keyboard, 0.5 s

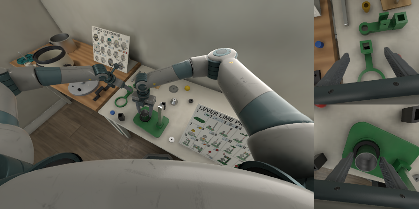R -80 627 327, -4 99 -13, 95 0 -31, 69. L -243 612 541, 23 89 39, 86 0 -51, 93. Base. Camera 706, 0 85 53, 100 0 0

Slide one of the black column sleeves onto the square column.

R> d57 r33 w58 k11 q6 j3
